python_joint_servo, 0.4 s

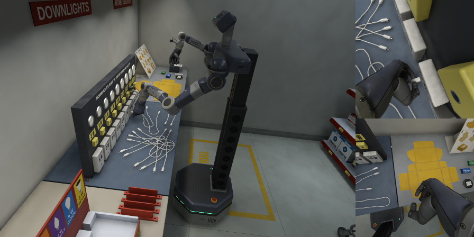R joints 92 88 -68 101 97 -100 54, 355 -387 302, -27 51 -82, 69 -49 -53, 10, tips 17 29 106, 18 65 108, 6 43 75, -10 41 66, -21 39 59. L joints 1 54 -63 56 27 -82 153, 607 3 38, 41 -48 -78, 2 -85 53, 0, tips 17 -37 105, 18 -58 108, 7 -45 63, -10 -43 56, -22 -42 50. Torso joints 643. Base. Camera 227 1400 850, 3 -86 -50, -99 -8 8
right.servo_j([1.608, 1.543, -1.181, 1.763, 1.697, -1.739, 0.943])
right.gripper.move(0.010)
right.move_thumb(0.017, 0.029, 0.106)
right.move_index(0.018, 0.065, 0.108)
right.move_middle(0.006, 0.043, 0.075)
right.move_ring(-0.010, 0.041, 0.066)
right.move_little(-0.021, 0.039, 0.059)
left.servo_j([0.020, 0.935, -1.099, 0.985, 0.475, -1.426, 2.677])
left.gripper.move(0.000)
left.move_thumb(0.017, -0.037, 0.105)
left.move_index(0.018, -0.058, 0.108)
left.move_middle(0.007, -0.045, 0.063)
left.move_ring(-0.010, -0.043, 0.056)
left.move_little(-0.022, -0.042, 0.050)
torso.move(0.643)
base.move(0.000, 0.000, 0.000)

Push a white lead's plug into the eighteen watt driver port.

right.servo_j([1.601, 1.543, -1.185, 1.757, 1.694, -1.737, 0.943])
right.gripper.move(0.009)
right.move_thumb(0.018, 0.030, 0.106)
right.move_index(0.017, 0.065, 0.108)
right.move_middle(0.006, 0.043, 0.074)
right.move_ring(-0.010, 0.040, 0.066)
left.servo_j([-0.015, 0.973, -1.075, 0.899, 0.490, -1.388, 2.644])
left.move_thumb(0.022, -0.061, 0.088)
left.move_index(0.025, -0.032, 0.089)
left.move_ring(-0.011, -0.043, 0.055)
left.move_little(-0.021, -0.042, 0.050)
